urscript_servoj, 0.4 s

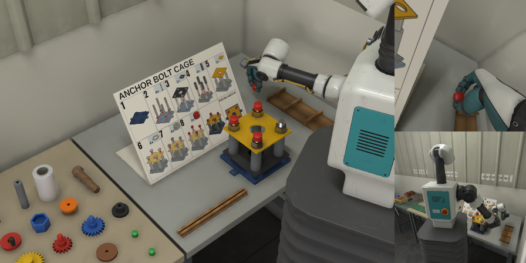R joints 10 34 75 9 -58 41, 465 -543 71, 0 -1 -100, 74 -67 0, 20, tips 13 24 125, 20 59 125, 5 60 124, -10 41 66, -21 39 60. Torso joints 454. Base. Camera -81 942 1237, 35 -67 -66, -89 -45 -2
servoj([0.1757, 0.5866, 1.3153, 0.1601, -1.0105, 0.7162])
rq_move(202)
set_thumb([0.013, 0.024, 0.125])
set_index([0.020, 0.059, 0.125])
set_middle([0.005, 0.060, 0.124])
set_ring([-0.010, 0.041, 0.066])
set_little([-0.021, 0.039, 0.060])
set_torso([0.454])
set_base([0.000, 0.000, 0.0000])

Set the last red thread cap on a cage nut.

servoj([0.0859, 0.5790, 1.5661, 0.1238, -1.1850, 0.8093])
rq_move(241)
set_thumb([0.013, 0.035, 0.123])
set_index([0.020, 0.055, 0.123])
set_middle([0.005, 0.054, 0.121])
set_little([-0.021, 0.039, 0.059])
